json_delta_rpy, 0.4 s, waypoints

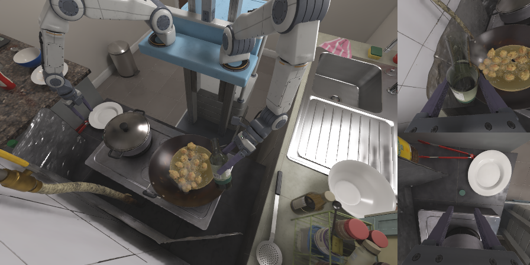R 699 -434 913, 0 0 -100, -100 0 0, 50. L 708 305 1057, 71 -42 -57, -70 -42 -57, 64. Camera 945 346 1674, -45 -23 -86, -44 90 -1

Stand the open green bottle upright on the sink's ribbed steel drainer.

{"right": {"position": {"x": -0.1, "y": 0.1, "z": 0.1}, "rotation": {"roll": 0.0, "pitch": -0.1, "yaw": 0.0}}, "left": {"position": {"x": -72.9, "y": 103.4, "z": 18.5}, "rotation": {"roll": -16.6, "pitch": 13.0, "yaw": 21.5}, "grip": 0.67}}
